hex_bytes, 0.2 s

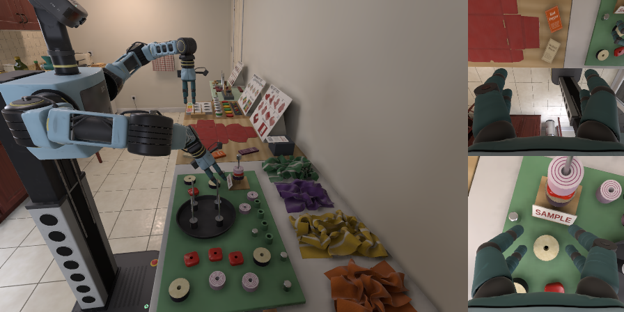R -58 522 783, 46 86 20, 39 0 -92, 65, tips 19 -41 131, 19 41 131, -19 41 131, -19 -41 131. L -204 274 1074, 0 100 0, 14 0 -99, 112, tips 19 66 131, 19 -66 131, -19 -66 131, -19 66 131. Base. Camera 1444, 1 48 88, 100 -2 0

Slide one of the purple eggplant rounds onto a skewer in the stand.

7C980D8518008008008D38008A18038007777FC80076E7FB80089E7FD800800800800800800000800800800800800800800800800800800800800800800
